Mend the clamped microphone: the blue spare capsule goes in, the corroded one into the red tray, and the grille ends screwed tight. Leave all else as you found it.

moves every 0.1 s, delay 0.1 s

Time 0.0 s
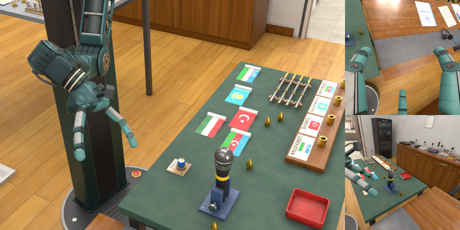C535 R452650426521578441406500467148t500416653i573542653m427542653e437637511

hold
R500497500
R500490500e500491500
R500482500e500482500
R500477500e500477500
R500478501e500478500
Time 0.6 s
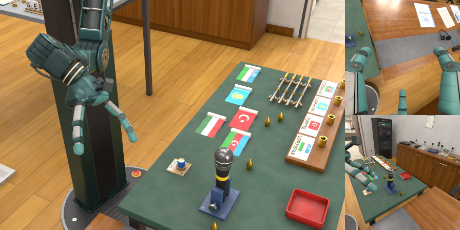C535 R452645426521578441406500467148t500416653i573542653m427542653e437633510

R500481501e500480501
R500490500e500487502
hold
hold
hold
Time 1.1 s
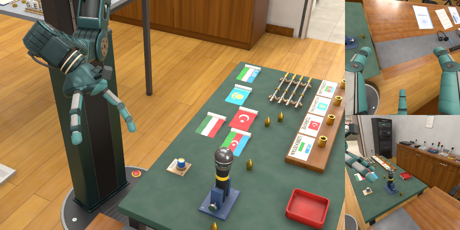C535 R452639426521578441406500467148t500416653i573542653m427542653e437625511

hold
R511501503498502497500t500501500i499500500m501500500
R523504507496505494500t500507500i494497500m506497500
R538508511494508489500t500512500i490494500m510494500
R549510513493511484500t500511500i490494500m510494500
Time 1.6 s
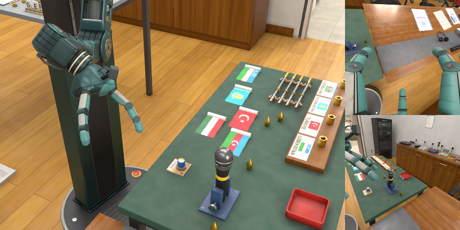C535 R459640427522575437404505472143t500420653i569540653m431540653e439627514

R555512515495514481500t500508500i491495500m509495500
R556511516499516481500t500506500i491495500m509495500
R557511515508518485500t500505500i491495500m509495500
R557510513517518489500t500505500i491495500m509495500
R555509511525519496500t500507500i491495500m509495500
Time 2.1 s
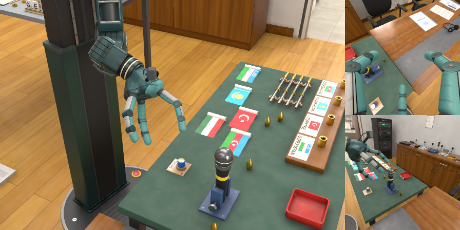C535 R488646435523570432406533501112t500433653i554531653m446531653e449636535

R552508510532519501500t500508500i490494500m510494500
R550507508536520506500t500508500i491495500m509495500
R547508507537521511500t500508500i496498500m504498500
R542506507533518513500t500508500i496498500m504498500
R536505507527515512500t500508500
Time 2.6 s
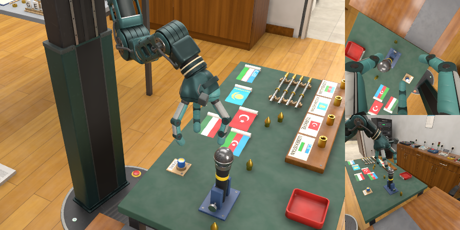C535 R514651441497598480413508549087t500445653i543525653m457525653e468626516

R531505507523513511500t500500499i494496499m506496499
R528505506519510510500t500510498i483490496m517490496
R523504505514507509500t500501500i499500500m501500500
R514503504508504505500t500502501i505503501m495503501
Rt500498501
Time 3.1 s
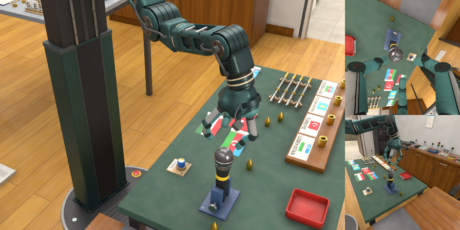C535 R529653445478596517426472561067t500453652i534520652m466520652e489602499

hold
hold
hold
hold
R500511499500503500500t500505500i496497500m504497500
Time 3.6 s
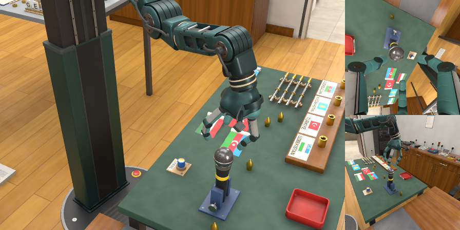C535 R529654445478596518426472561078t500452653i541524653m459524653e490600498

R500522498500505500500
R499529498500506500500t500505500
R500530498500505500500t500506500i495497500m505497500
R500528500500503500500t500506500i495497500m505497500
R500524500t500506500i495497500m505497500
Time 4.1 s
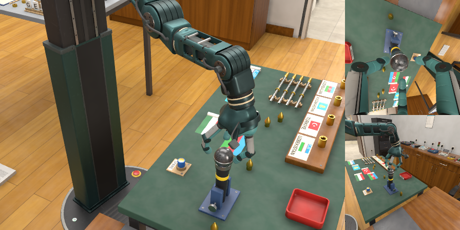C535 R529666444480596521432471567065t500459653i536521653m464521653e490600498

R500514500t500506500i495497500m505497500
Rt500506500i495497500m505497500
Rt500506500i495497500m505497500
R500500500t500501500i495497500m505497500
Ri495497499m501500499
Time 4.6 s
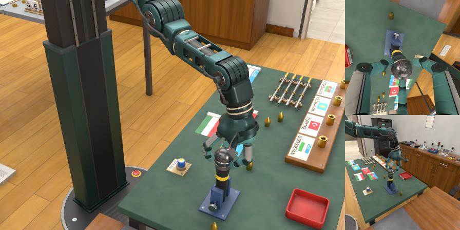C535 R529671444480596520432472567050t500467653i528516653m471517653e490598497

Rt500500499i495497499
Ri498499500m500500499
Rt500513496i488493495m515491495
R500500500500499500500t500523491i476486487m528484487
R501501501500494500500t500530487i467481479m536479479
R502501502500488500500
R502501502500480500500
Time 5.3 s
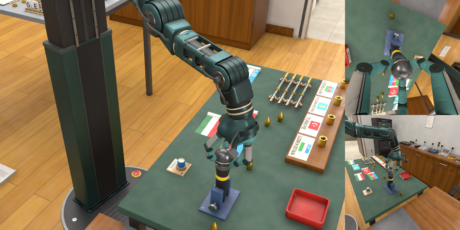C535 R529671444479596519430472565044t500469652i524514652m473516652e490598497

R502502502500473500500
R502502503500465500500
R501501503500457500500
R501501504501450501500
R500502504501445501500
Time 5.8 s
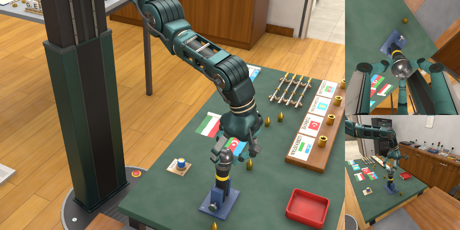C535 R529671444472596505406472520044t500469652i524514652m473516652e491599497

R499501504501442500500
R498501504501442500500
R497501503501442501500
R497501503500442501500
R496501502500442500500
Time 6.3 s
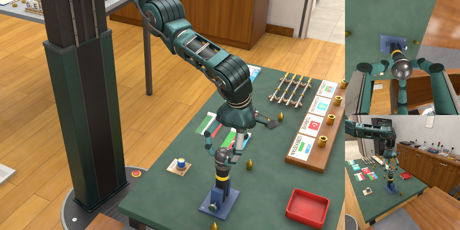C535 R530671445481596479436471429044t500469652i524514652m473516652e491598497

R496501501500442501500
R496501500500442501500
R496501499500442501500
R496501498500442501500
R497501497499442501500
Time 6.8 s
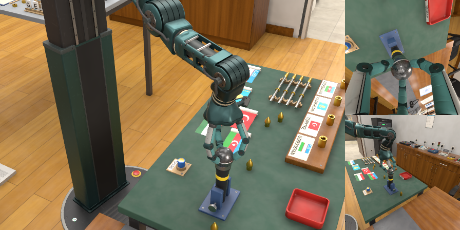C535 R530671446510596473531471409044t500469652i524514652m473516652e491598497

R497501497499442501500
R498501496499442501500
R499501495499442500500
R499501495499442500500
R500501495499442500500
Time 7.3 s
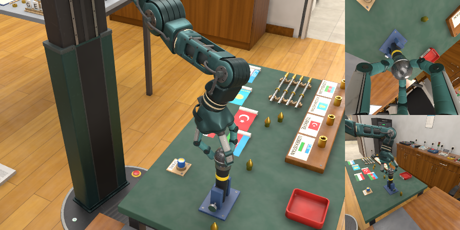C535 R529671446529596499596471493044t500469652i524514652m473516652e491598497

R501501495499442500500
R502500496499442500500
R503500496499442500500
R504499497499442499500
R504499498500442499500
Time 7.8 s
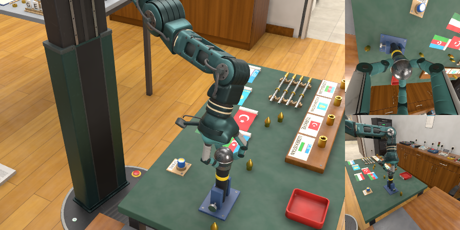C535 R529671445517596523560472575044t500469652i524514652m473516652e491598497

R504499499500442499500
R504498499500444499500
R504498500500454499500i467482479m534480480
R503498500499467499500
R503498500500482499500
